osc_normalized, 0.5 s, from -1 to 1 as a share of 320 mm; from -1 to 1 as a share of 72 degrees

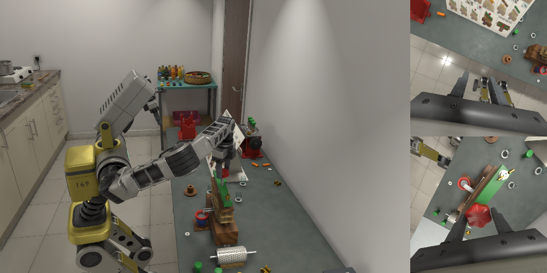R 466 -184 268, 0 0 -100, 77 63 0, 55. L 295 270 334, 30 0 -95, 1 -100 0, 44. Base. Camera 54 -1115 911, 30 85 -43, 94 -33 2

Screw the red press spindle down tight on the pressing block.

[0.000, 0.001, -0.003, -0.002, -0.005, -0.835, 0.09, 0.000, 0.000, 0.000, 0.000, 0.000, 0.000, 0.20, 0.000, 0.000, 0.000]
